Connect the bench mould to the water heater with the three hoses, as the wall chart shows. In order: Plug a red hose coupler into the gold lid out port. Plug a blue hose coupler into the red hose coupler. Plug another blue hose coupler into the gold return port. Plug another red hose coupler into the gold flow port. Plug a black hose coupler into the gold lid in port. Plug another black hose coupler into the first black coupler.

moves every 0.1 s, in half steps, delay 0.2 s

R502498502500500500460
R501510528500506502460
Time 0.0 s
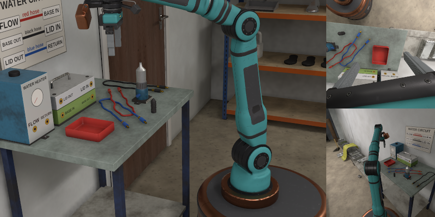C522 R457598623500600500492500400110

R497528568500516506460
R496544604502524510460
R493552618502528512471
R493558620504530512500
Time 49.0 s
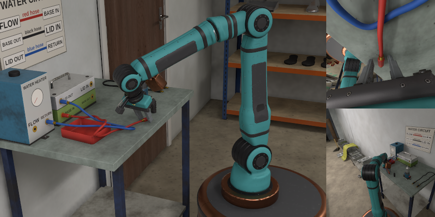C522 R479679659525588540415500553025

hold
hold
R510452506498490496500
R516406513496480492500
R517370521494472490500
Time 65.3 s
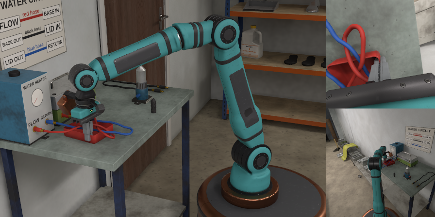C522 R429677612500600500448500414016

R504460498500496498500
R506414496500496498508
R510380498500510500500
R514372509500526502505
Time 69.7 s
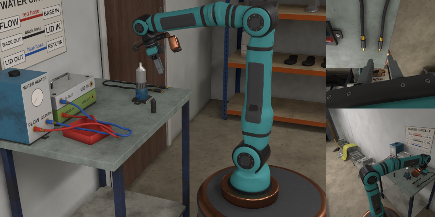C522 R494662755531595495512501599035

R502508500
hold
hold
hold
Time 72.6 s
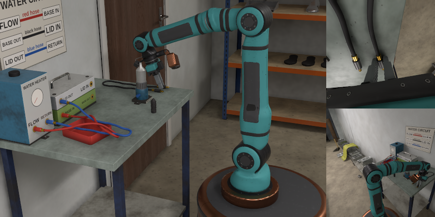C522 R494679756534594494519500598014

R460438502506456500500
R456444506506454500500
R454450508506454502500
R452454508508454502500
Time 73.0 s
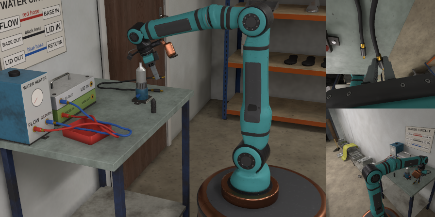C522 R488665755534594507488496599014

R452458504506456504500
R450462498506454502500
R452462492506454504500
R453464482506454504500
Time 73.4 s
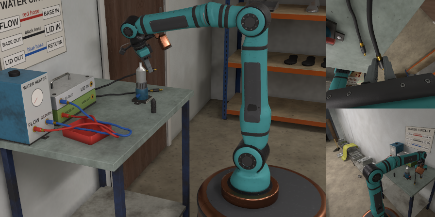C522 R479657757529594520461493592014

R457464476506456506500
R455464470506456506500
R457466466506456506500
R458466460504454506500
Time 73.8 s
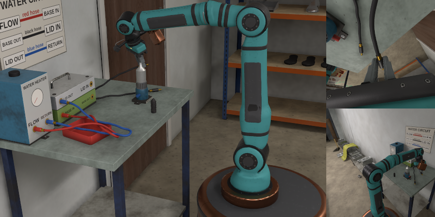C522 R470651754520593530438489577014

R460468456504454506500
R460466452504454506500
R460468450504456506500
R460468448502456506500
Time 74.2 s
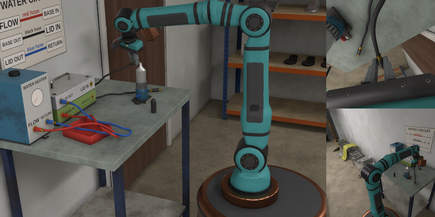C522 R462645747508593537419485557014

R460472446502454508500
R462474444502454508500
R464478445502454508500
R464480447500456508500
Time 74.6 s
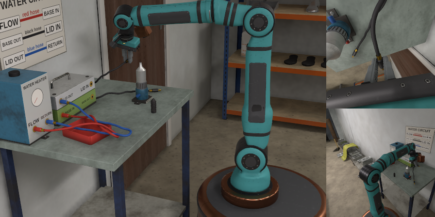C522 R455640738494592539407481532014

R466486449500456508500
R468490449500454508500
R470498449500454508500
R470502451498454508500
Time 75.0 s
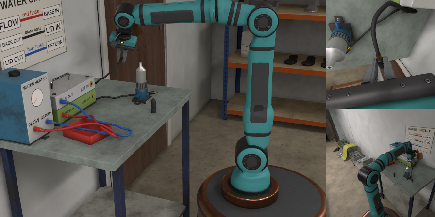C522 R448637729480591536403477505014

R472510455498456508500
R474516457498456508500
R476524459498454508500
R478532459496454508500
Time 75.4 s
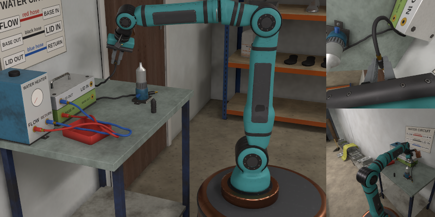C522 R444638721469591529405474481014

R479538463496454508500
R481546465496456506500
R483554467496456506500
R485562467494454506500
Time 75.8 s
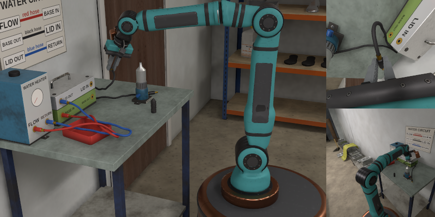C522 R439645713458589516417469453014

R485564469494454506500
R485566471494454506500
R483566471494456506500
R481566471494456506500
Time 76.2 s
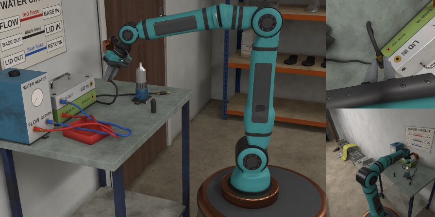C522 R436654708453588503432466435014

R475564473494456504500
R471556477494458504500
R477536485494470502500
hold
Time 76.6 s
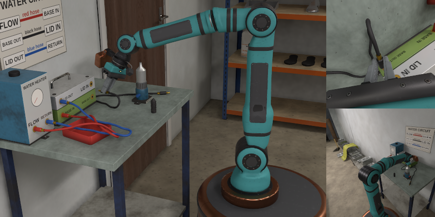C522 R431668703453587485456462419014

R498502498
R502500498500500502500
hold
hold
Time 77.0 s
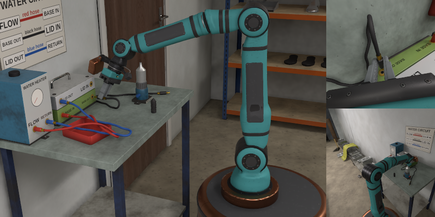C522 R429671701454586478464459416014

hold
R500500504
R498502508502500500500
R496502512
R494502510
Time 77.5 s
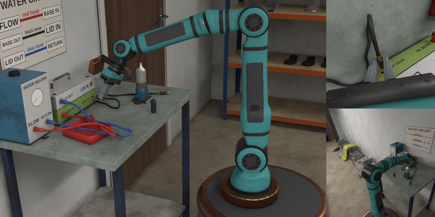C522 R429671701454586478464459416014

R490500508
R488498506
R488498506
R488498506
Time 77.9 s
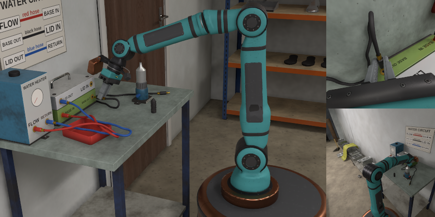C522 R428672703454586479464460416014

R490498506502500502500
R488500506
R488500506
R486500505500502504500
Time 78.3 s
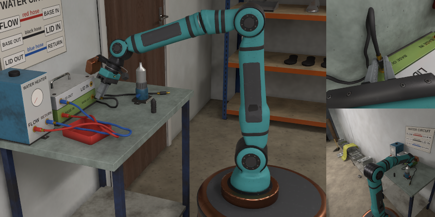C522 R425672704454586479464460416014

R484500507
R486500505
R484500507
R484500507
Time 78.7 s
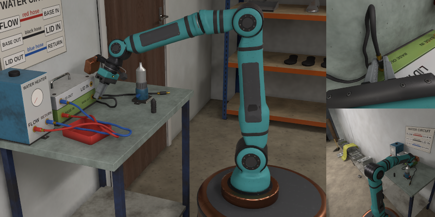C522 R424672705453586479464460416014

hold
hold
R498500500
R504500498
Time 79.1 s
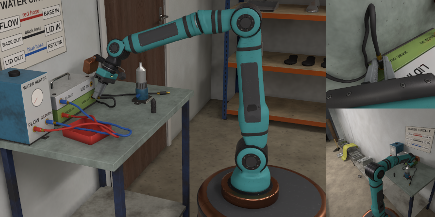C522 R422672705454586478464460416014

R506500496
hold
hold
R502496500
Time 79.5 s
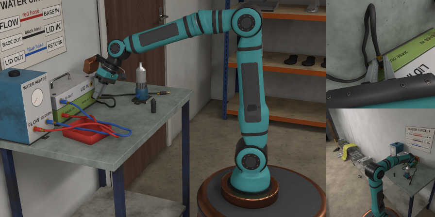C522 R422672705453585479464459416014

hold
hold
hold
R502498500500500500500
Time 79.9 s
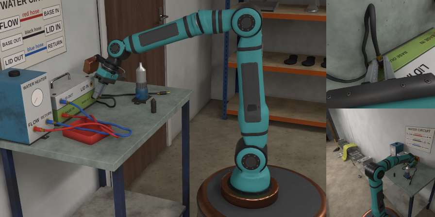C522 R422672705453586479464460416014

hold
hold
hold
R502498498500500500514
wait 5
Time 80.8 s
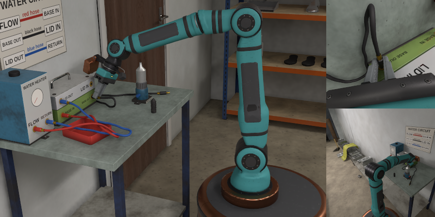C522 R422672705453586479464459416022

R502496500
R516484501502500502500
R536464501
R546440502502510500500
R540424502504524496500
